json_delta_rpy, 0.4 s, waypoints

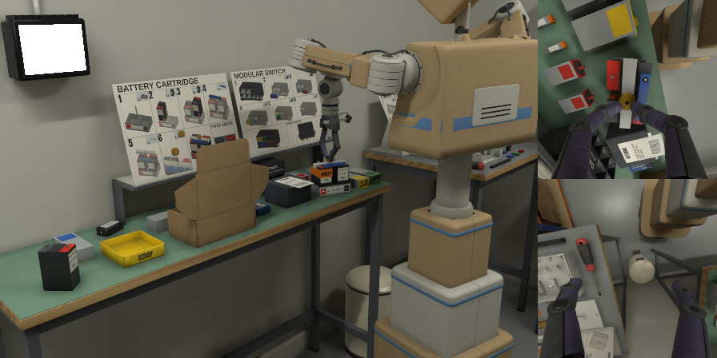R 341 -376 177, 0 0 -100, 0 100 0, 126, tips 0 -74 146, 0 74 147. L 408 167 138, 0 1 -100, -100 5 0, 10, tips 0 12 143, 0 -15 145. Base. Camera -1066 1302 602, 82 -49 -28, -52 -85 -2

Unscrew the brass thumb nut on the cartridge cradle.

{"right": {"position": {"x": -0.1, "y": -0.8, "z": -0.3}}, "left": {"position": {"x": -1.7, "y": -3.2, "z": -4.2}, "rotation": {"roll": -0.4, "pitch": -0.1, "yaw": -24.9}, "grip": 0.29, "thumb": {"thumb_x": 0.0, "thumb_y": 17.6, "thumb_z": 3.9}, "index": {"index_x": 0.0, "index_y": -12.1, "index_z": 2.6}}, "base": {"forward": 0.0, "left": -0.1, "turn_left": 0.0}}
